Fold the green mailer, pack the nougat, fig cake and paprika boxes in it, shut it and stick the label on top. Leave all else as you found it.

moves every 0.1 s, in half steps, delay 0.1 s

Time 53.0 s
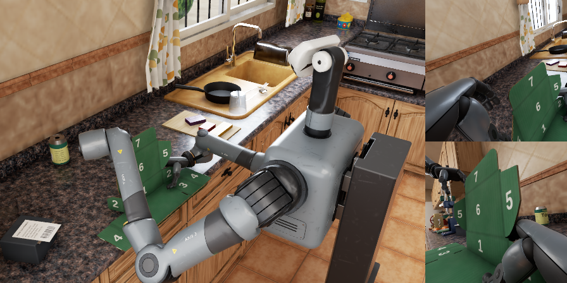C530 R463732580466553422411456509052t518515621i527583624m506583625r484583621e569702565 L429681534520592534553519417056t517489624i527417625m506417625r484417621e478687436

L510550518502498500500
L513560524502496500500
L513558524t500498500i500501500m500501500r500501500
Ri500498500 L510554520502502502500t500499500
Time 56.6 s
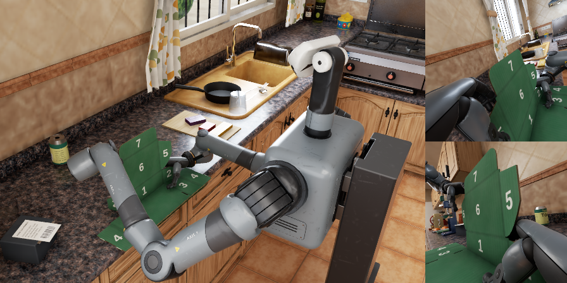C530 R463732580466553422411456509052t518515621i527583624m506583625r484583621e569703565 L431698540528590533524526407050t516486624i527420625m506420625r484420621e480690442

hold
Ri500497501
hold
L496502501
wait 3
L469486476t501498500m500501500r500503500
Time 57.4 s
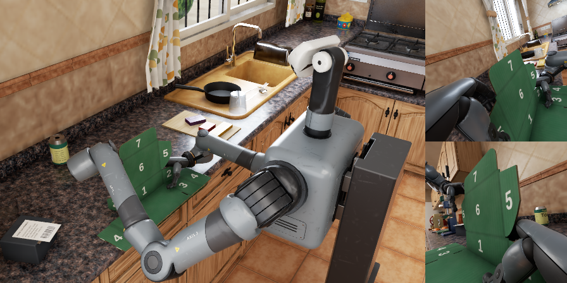C530 R463732580466553422411456510052t518515621i527583625m506583625r484583621e570703565 L432698540529590533524526406050t516486624i527420625m506420625r484420621e480690442

Ri500497499 L446480456502502498500t501492499i500503500m500502499r501506500
L444516477505508497500t500497500i500502500m500503500r500502500
L458566513507514496500t500495500i500505500m500505500r500505500
L472590534507516496500t500497500i500505500m500505500r500504500
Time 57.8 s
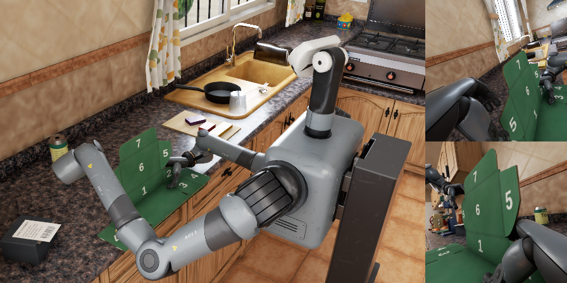C530 R463732580466553422411456509051t517515621i527583624m506583625r484583621e569703565 L422702535532588534519529406043t517482624i526422625m506423625r485424621e476686444

L486590540507514496500t500496500i500505500m500505500r500505500
L499578537506510499500t500498500i500501500m500501500
L510568531504506499500t500491498i500505499m500503499
L513560522502504500500t500499500i500502500m500502500
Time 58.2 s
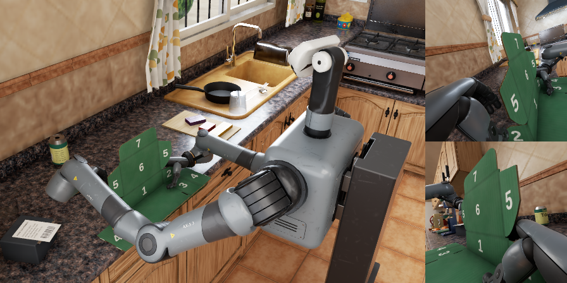C530 R463732580466553422411456509051t518515621i527583624m506583625r484583621e570703565 L422716542536586535511533406035t517478624i526426625m506427625r485429621e476684453

L511554516t500495499i500504500
L506544511t501489498i499507499m500504500
L503540504500500500500t500502500i500501500m500501500
L500536500t500505501
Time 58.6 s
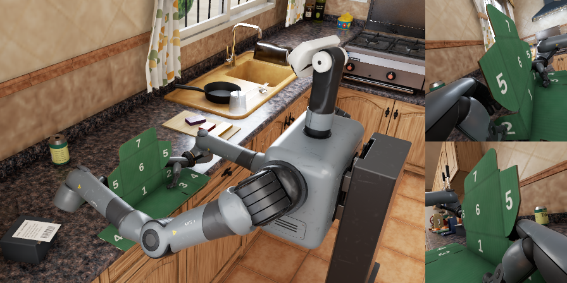C530 R463732580466553422411456509051t518515621i527583624m506583625r484583621e569703565 L424727545537586535510534407021t517470622i525433624m506430624r485429621e478685456

L500532500
Ri500497501 L498520502i500498500
Li500499500
Rt487483499 L496504501
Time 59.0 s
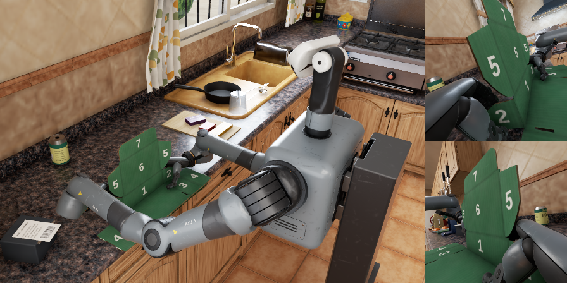C530 R463732580466553422411456509052t518515621i527583625m506583625r484583621e569703565 L425732545537586535510534407030t517477624i526430624m506430624r485429621e478685457

L496504501
L496504499
L494504491
Ri500498499 L492504481500496498500
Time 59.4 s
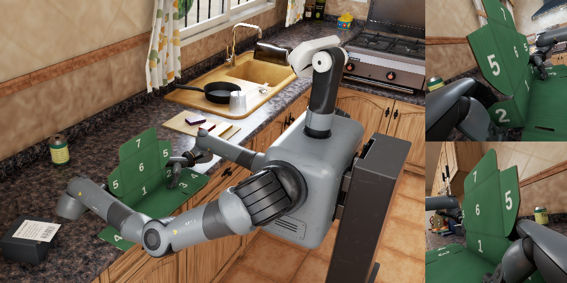C530 R463732580466552422411456510052t518515621i527583625m506583625r484583621e569703565 L425732543537586535510534407031t517477624i526430624m506430624r485429621e478686456

L489504476495486493500
L489502474491474487500
L494502473489468488500
L499500476488466490500
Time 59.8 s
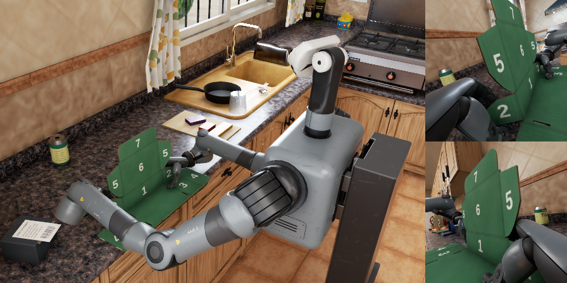C530 R463732580466553422411456509052t518515621i527583624m506583625r484583621e569703565 L423732538537585537528528408031t517477624i526430624m506429624r485429621e482692448

L502500479488466492500
L504500481492466491500
L507500484494466491500
L509500486495464493500
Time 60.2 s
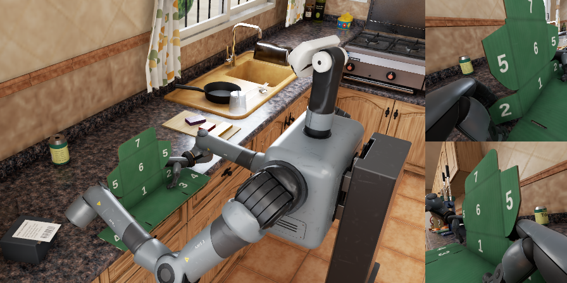C530 R463732580466553422411456509052t518515621i527583624m506583625r484583621e569703565 L425731533532586540552520417031t517477624i526429625m506429624r485429621e490699439

L512500487495464493500
Ri500497500 L512500487497464495500
L512500489499464494500
L514500489499466494500
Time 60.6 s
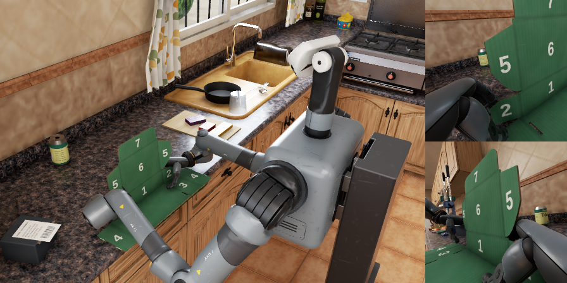C530 R463732580466553422411456509052t518515621i527583624m506583625r484583621e569703565 L428730530523586546573515434031t517477624i526429625m506429624r485429621e500706434

L516500487500474500500
L517502482499484504500
L510504488
L502504498500498502500
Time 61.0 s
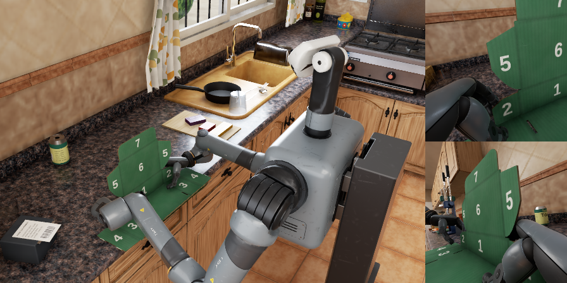C530 R463732580466553422411456509052t518515621i527583624m506583625r484583621e569703565 L431730527516586548582516444031t517477624i526429625m506429624r485429621e509709432

L496504501500500500500
Ri500496501
hold
L500504500500500500500
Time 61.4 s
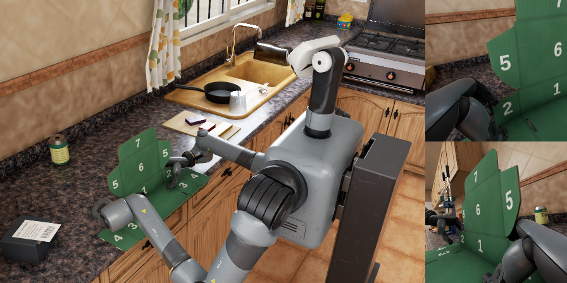C530 R463732580466553422411456509052t518515621i527583625m506583625r484583621e569703565 L431730527516586548582516445031t517477624i526429625m506429624r485429621e509709432

L519506492501496506500
Ri500497500 L540508484500490512500
L551508488495488515500
Ri500498500 L555508499489486515500e562512494
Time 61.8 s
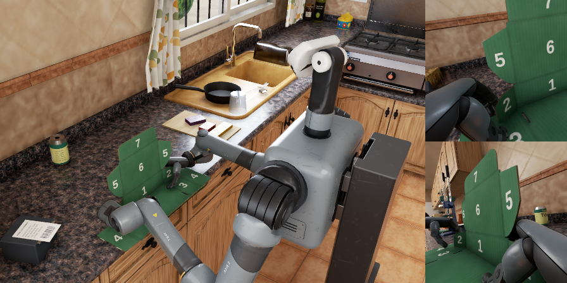C530 R463732580466553422411456509052t518515621i527583625m506583625r484583621e569703565 L438731524506588548583522449031t517477624i526429625m506429624r485429621e520712430

Ri500498499 L552510514485486515500i500501500e546506497
L547510523484488513500e533504503
Rt486484498 L528506517489494508500
L508504509
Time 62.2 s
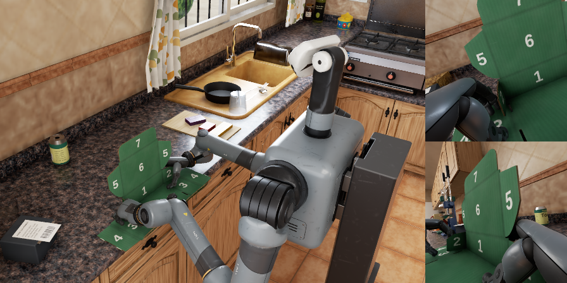C530 R463732580466553422411456509052t518515621i527583625m506583625r484583621e569702565 L448732527493592539585526454031t517477624i526429625m506429624r485429621e528713430

hold
L496504503
Ri500497500 L499502506498498500500
L514504528489492506500i500501500e495502515
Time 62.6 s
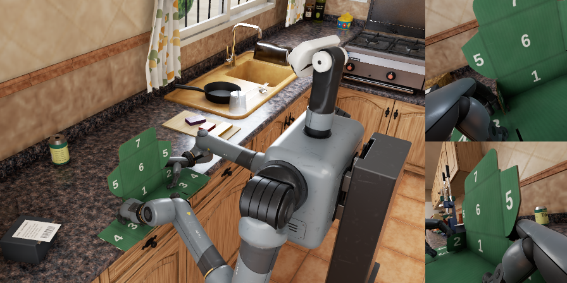C530 R463732580466553422411456509052t518515621i527583625m506583625r484583621e569702565 L448732527493592539585526454031t517477624i526430625m506429624r485429621e528713431

L527504552480486512500e481500528
L519500565478484515500e463496540
L508496570482486514500e446492546
L493494558488490511500e441488540
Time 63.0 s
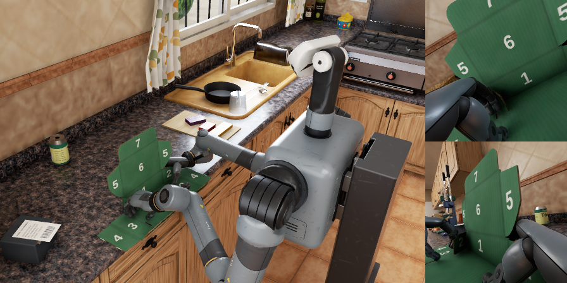C530 R463732580466553422411456509052t518515621i527584625m506583625r484583621e569703565 L452732539480595524587528460030t517477624i526431625m506429624r485429621e521713439

L486488540493492507500e444486528
Ri500496500 L498454511496496503500i500499500e447484498
L517424482t500502500i500496500m500498500r500498500e464490483
L526430456496504499500
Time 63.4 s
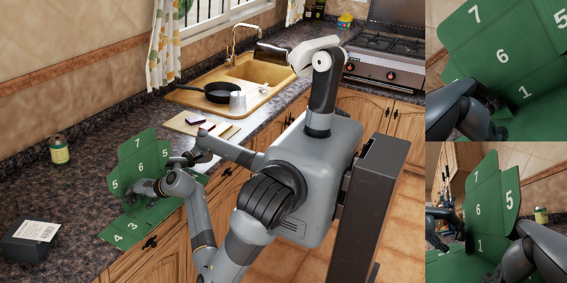C530 R463732580466553422411456509052t518515621i527584625m506583625r484583621e570703565 L452722541476595520588531463031t517477624i526430625m506429624r485429621e511710440

L527456440493506497500t500502500m500498500
L522482434491508496500t500504500i500496500m500496500r500496500
L519498433491508494500t500502500i500498500m500498500r500498500
L519504433491510496500t500506500i500495500m500495500r500495500
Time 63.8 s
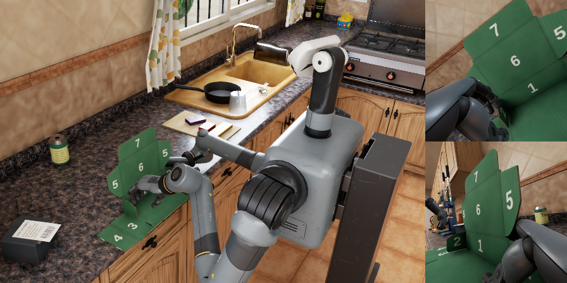C530 R463732580466553422411456509052t518515621i527583625m506583625r484583621e569703565 L458716527479596516586526457039t517481624i526425625m506425625r485425621e513710429

Ri499495500 L520506435491510496500t500502500i500499500m500498500r500498500
L522508436491508496500t500506500i501494500m500494500r499494500
L527510440491504496500t500502500i500499500m500498500r500498500e522488438
L531512443493502495500t500507500i501493500m500493500r499494500e529488439
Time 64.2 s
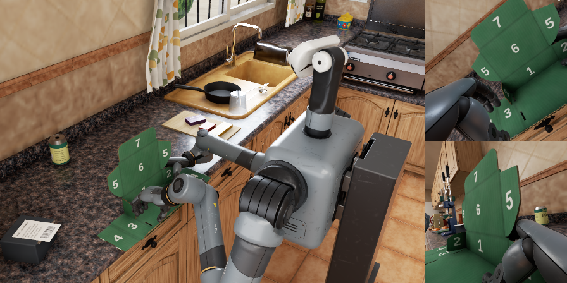C530 R463732580466553422411456509051t518515621i527583625m506583625r484583621e569702565 L464717513482598512584521450048t517485624i526421625m506421625r484420621e519709416

L536518446495502495500t500502500i500499500m500499500r500499500e537486442
Rt485484498 L537528452497502495500t500507500i501493500m500494500r499494500
L533540463497500496500t500502500i500498500m500499500r500498500
L523564481t500507500i501493500m500493500r499493500
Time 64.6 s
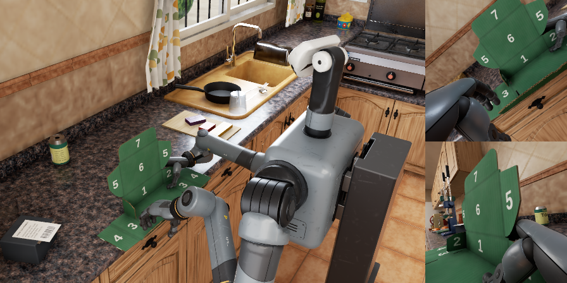C530 R463732580466553422411456509051t518515621i527583625m506583625r484583621e569702565 L473722502485598509584518449058t517491624i527416625m506416625r484416621e528705404

L510580498500500498500t500502500i500498500m500498500r500498500
L493560505497502496500t500507500i501494500m500493500r499493500
L477526509495502493500t500503500i500498500m500497500r500498500
L464492515491504487500t500508500i501493500m500492500r499493500
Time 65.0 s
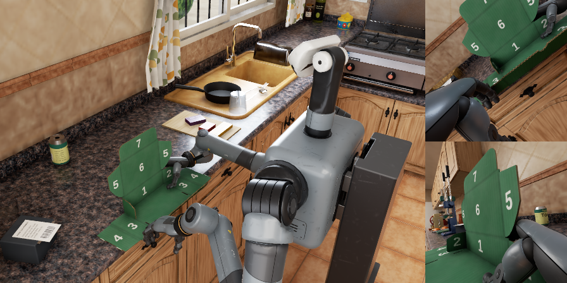C530 R463732580466553422411456509051t517515621i527583625m506583625r484583621e569702565 L473734502487599508584515448068t517496624i527411625m506411625r484410621e530705402

R505532495 L462476524490506482500i501494500m500492500r499494500
Ri500496500 L473478520493504487500i501494500
Rt486483498 Li500495500m500498500r500498500
R505532493 L496500503
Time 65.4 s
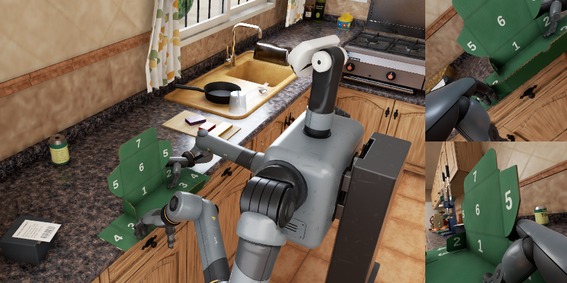C530 R463732580466553422411456509051t518515621i527583625m506583625r484583621e570703565 L468730504496600503583505445081t516502624i528404625m506404625r483405621e521707409

Li500497499
Ri500497500
L492496510497502496500t500503500i500496499m500498500r500497500
L484484532489506486500
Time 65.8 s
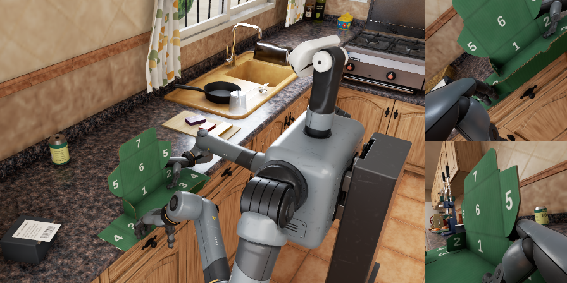C530 R463731580466553422411456509052t517515621i527583625m506583625r484583621e569702565 L468730505497600503583504445082t516502624i528403625m506404625r483404621e521707409

L482474553484510479500t500505500i501493500m500495500r500495500
R505532495 L492474563483510477500i501494499
L508482560486510482500t501504500i501493499m500495500r500496500e448498576
L524496550494510491500t501503499r500497500
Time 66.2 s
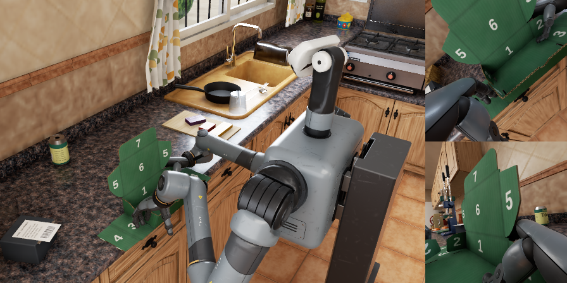C530 R463732580466553422411456509052t518515621i527583625m506583625r484583621e570703565 L468725516511599491579485440093t516508623i529398625m506399625r483399621e507708426

R505532493 L536512538500510500500t501504499i501493497m500495500r500495500
Rt486484498 L542528524508508509500
L539532513513506514500t500503499i500496498m500496500r500496500
L533528502513506512500
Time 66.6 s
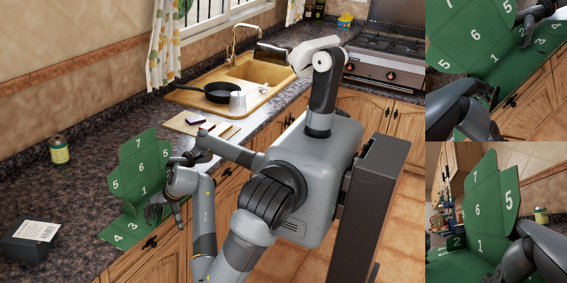C530 R463732580466553422411456509052t518515620i527583625m506583625r484583621e569703565 L477729521505600496575494434096t517512622i529390622m506393625r482393621e511709425

L516502501507504507500i500499500
L487456507503502504500i500502501
L461426500504498497500i500504501
L449434471505492485500i500504502
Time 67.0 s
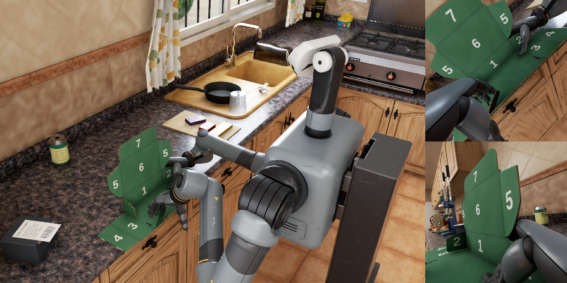C530 R463732580466553422411456509052t518515620i527583625m506583625r484583621e569703565 L475721521503600499575497434096t517513622i529392622m506393625r482393621e510708425

L447458441509488474500
L448480423510484469500
L458492431509486474500
L476498464505492487500
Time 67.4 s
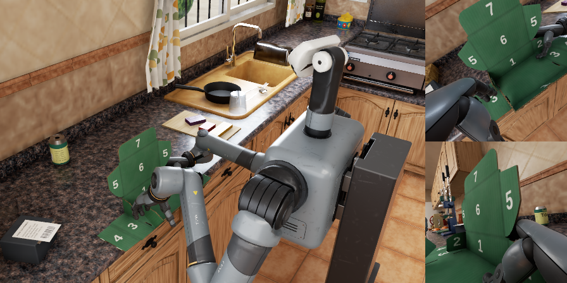C530 R463732580466553422411456509052t518515620i527583625m506583625r484583621e569703565 L466715507522597508580487441096t517513622i529394623m506393625r482393621e513708420

hold
Ri500497499
hold
hold
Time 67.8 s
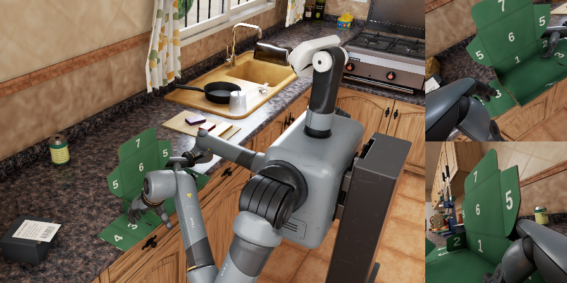C530 R463732580466553422411456509052t518515620i527583624m506583625r484583621e569703565 L466715506523597509580486442096t517513622i529394623m506393625r482393621e513708419

L484514479505494493500
L464534444513484485500
L453546420520480480500
L452548412522478477500
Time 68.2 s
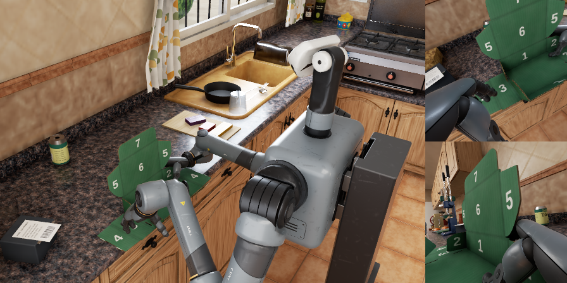C530 R463732580466553422411456509052t518515620i527583624m506583625r484583621e569703565 L459721493532592523584483449096t517513622i529394623m506393625r482393621e522709413

Ri500496501 L456556421520478480500
L463570436519478482500
L476588464518482486500
L493602493513488491500
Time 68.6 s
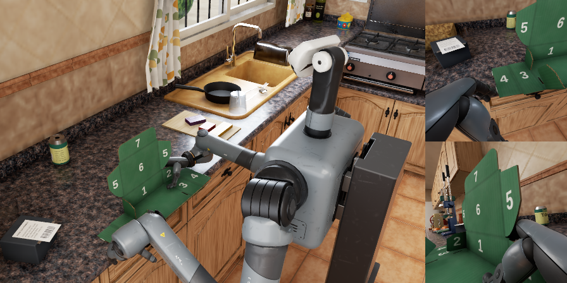C530 R463732580466553422411456509052t518515620i527583625m506583625r484583621e569703565 L454737482539583540589479459096t517513622i529394623m506393625r482393621e533709410

L506584521507492495500
L519548543504496497500
L519510543
L512482530500500502500
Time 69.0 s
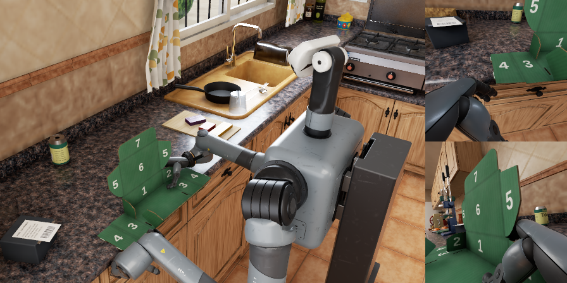C530 R463732580466552422411456510052t518515620i527583625m506583625r484583621e569703565 L457745489539581544589479460096t517513622i529394623m506393625r482393621e537710414

L505462513
L498450502500500502500
L496446503499500506500
L502444510500500510500
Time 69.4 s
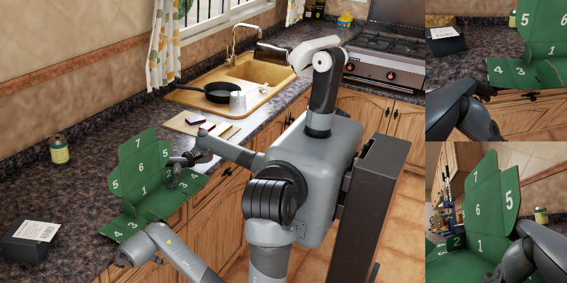C530 R463732580466553422411456510052t518515620i527583625m506583625r484583621e569703565 L458735490536582544590481461096t517513622i529394624m506393625r482393621e537710414

Ri500497499 L508448519499502515500
L513452524496502521500
L516458529495502527500
L519462535494502532500
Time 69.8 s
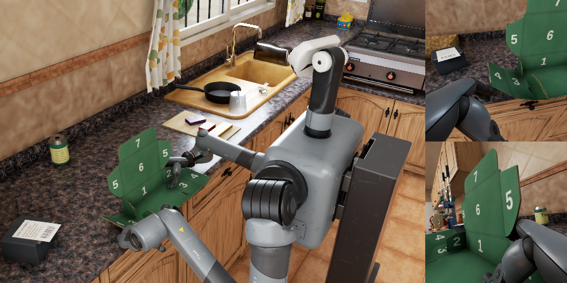C530 R463732580466553422411456509052t518515620i527583624m506583625r484583621e569703565 L461724495521589541592497460096t517513622i529394624m506393625r482393621e539710413

L516474529497502525500
L507490515498500513500
hold
hold
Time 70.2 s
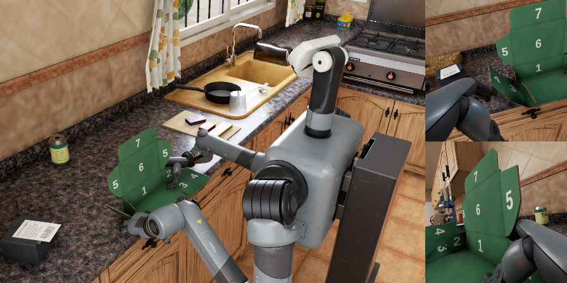C530 R463732580466553422411456509052t518515620i527583624m506583625r484583621e569702565 L463721498512591540591505460096t517513622i529394624m506393625r482393621e542710414

R505532495 L497502505
Ri500497501 L504496518498498513500i500498499
L511492533498496529500
L515490542499494535500
L513492544499492535500e535498513
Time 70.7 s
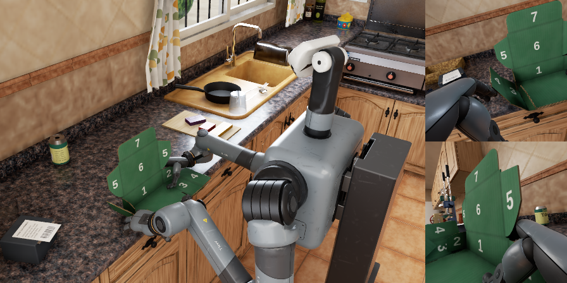C530 R463732580466553422411456509052t518515620i527584625m506583625r484583621e569702565 L464719503496592539590520463096t517513622i529396624m506393625r482393621e548710416

L509496547497490533500e522498508
Ri499496500 L508500549497490533500i501495498e512500510
L510504549498488533500i501494498e516502517
L512508551498486531500t500498501i500496499m500502500r500502500e515504524
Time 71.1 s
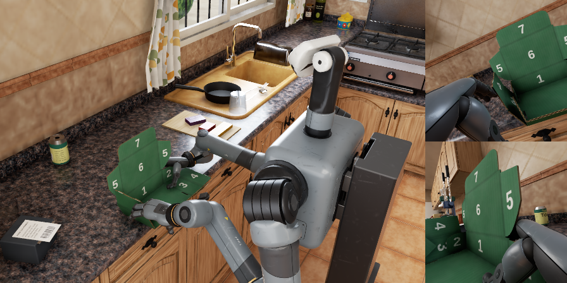C530 R463732580466552422411456510052t518515620i527583625m506583625r484583621e569703565 L466718511473589536586540468096t517513622i529396624m506393625r482393621e553710419

L508510551498484531500e501506524
Ri499496499 L504512548498486531500t500497501i500502501m500503500r500503500e486508519
L500512539499488525500t500495501i500503501m500501500r500502500e467508511
L494508530500492518500t500497501i499506502m500502500e456508505
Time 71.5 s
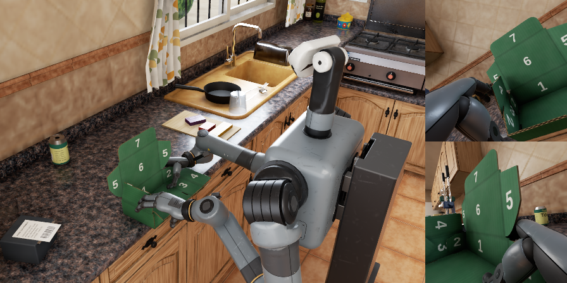C530 R463732580466552422411456510052t518515620i527583625m506583625r484583621e569703565 L468720522447579530577560478096t517509623i529394624m506395625r482396621e550711423

L488506523499494515500m500504499r500503500e456508505
L487504517498494509500t500494501i500501500m500501500r500505500e465506507
L487502515499494506500t500483502i500505501m500503500e469504508
L487502517499496506500t500478502i500507502m500504501r500503500e469504508
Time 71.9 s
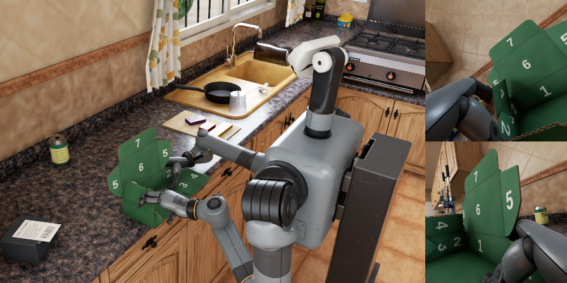C530 R463732580466553422411456509052t518515620i527583624m506583625r484583621e569702565 L466720524440575528573566481089t517505624i528401626m506397624r483400621e542713424

L487504517497496507500t501470500i499512502m500508501e469504508
L485504515497496507500t501472499i499512502m500508501e469502510
L485504517499496506500t501478497i499514501m500508500r500502500e472502512
L487504515499496506500t502486497i499514499m500506499r500505500e474502511
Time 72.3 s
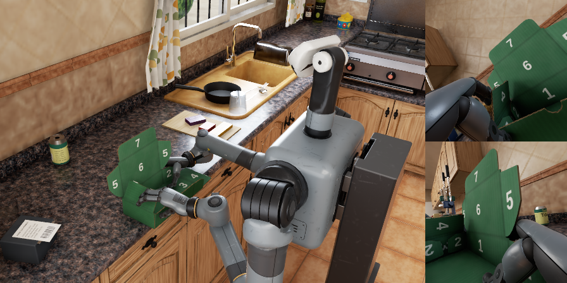C530 R463732580466553422411456509052t518515620i527583624m506583625r484583621e569702565 L464719527434571525569570483055t517480625i527411628m506406626r483401621e536713426

L488504513t503487495i499516496m500515498r501510500e481502508
Ri499496501 Lt503494497i500509496m500510498r501514500
Lt504499499i500502498m500505500r501513500
Lt504503500i500497499m500498500
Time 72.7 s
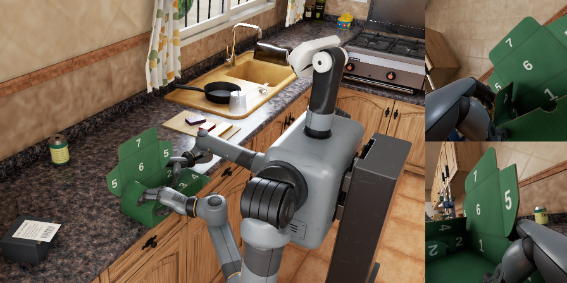C530 R462732580466552422411456510052t518515620i527583625m506583625r484583621e569703565 L463720528432570524568572484042t515478623i526421625m506419624r484414621e534713427

Lm500497501
Lt502502500i500497500
Lt501498500i500502500m500503500r500505500
Lm500503500
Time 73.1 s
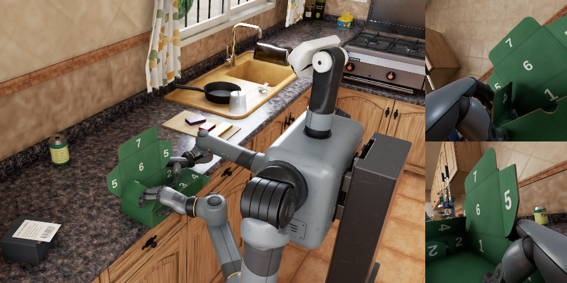C530 R462732580465552422411456510052t518515620i527583625m506583625r484583621e569703565 L462719528432569524568572484049t516482623i527418625m506416624r484420621e533713427

Ri500497499 L495504505497502496500t501499500i500501500m500501500r500501500
L491504506497506495500t501500500i500499500m500498500r500497500
L489504508496510493500t500501500m500496500r500495500
L488504511494510491500t500502500i500497500m500496500r500495500
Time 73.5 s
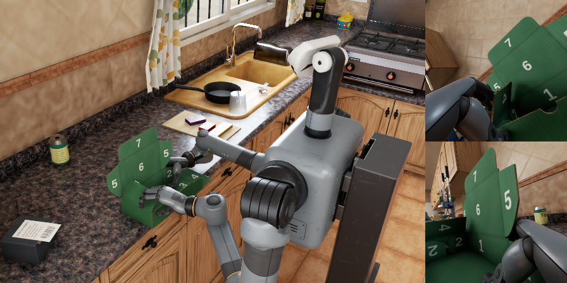C530 R463732580465552422411456510051t518515620i527583624m506583625r484583621e569703565 L462719528434571525569570481049t516483623i527418625m506417624r485421621e533713426

L488504511494510491500t501502500i500497500m500496500r500496500
L488506511496510491500t501503500i500496500m500496500r500496500
L488506511496510491500t502513500i501490500m500491500r499491500
L488506513496512493500t503520500i501486500m500488500r499488500
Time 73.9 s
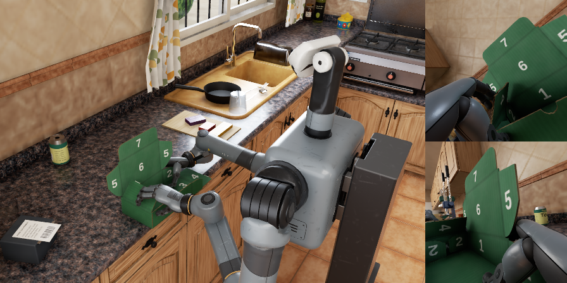C530 R463732580465552422411456510051t518515620i527583624m506583625r484583621e569703565 L461719529441576527571565475057t515487623i527414624m506412624r484415622e532713426

L486506513495512493500t503520499i501485499m500491500
L488504511495510493500t502515499i501489499m500497500
Ri499496501 L491502506497508495500m500502500
Lt500497501i500501500m500501500r500501499
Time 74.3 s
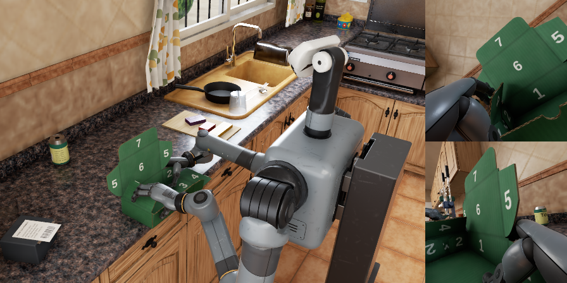C530 R463732580466552422411456510051t518515620i527583624m506583625r484583621e569703565 L459720531447580530572561467095t518511622i529397624m506403625r483405622e530713426

R505530493 Lt499485502i499508501m500501500r500503499
L497504505t499484502i499509502
Li499509502r500502500
Li499508502m500501500
